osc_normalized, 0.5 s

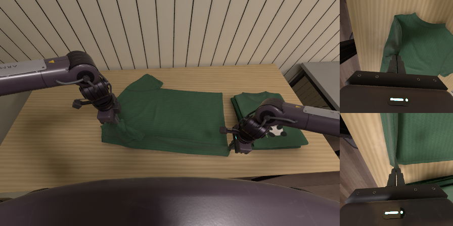R 342 -292 87, 1 0 -100, 99 -10 1, 3. L 424 233 189, 0 0 -100, 100 8 0, 2. Base. Head 0 58. Camera 124 -1 734, 53 0 -85, 0 -100 0

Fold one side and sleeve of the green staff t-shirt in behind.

[0.124, -0.018, -0.108, 0.001, 0.007, -0.027, 0.91, 0.319, -0.042, -0.299, 0.000, 0.001, 0.417, 0.97, 0.000, 0.000, 0.000, 0.000, 0.000]
